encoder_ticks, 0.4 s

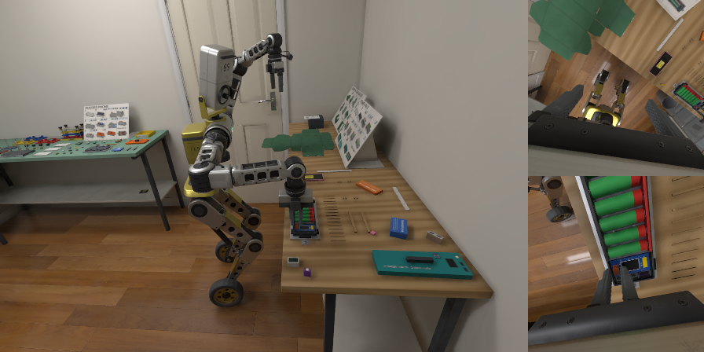R joints 72 95 -71 96 -88 91 -78, 333 -535 49, 0 0 -100, 98 -18 0, 17. L joints 157 14 -119 70 -28 108 -119, 358 80 409, 0 0 -100, 21 -98 0, 110. Torso joints 312. Base. Camera 221 -1248 612, 2 89 -46, 99 -7 -9
2869,3127,1236,3137,1043,3083,1155,17,3831,2204,697,2841,1724,3280,693,110,312,0,0,2048

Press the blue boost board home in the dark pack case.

2874,3082,1254,3084,1029,3106,1140,17,3831,2204,697,2841,1725,3279,694,110,312,0,0,2048
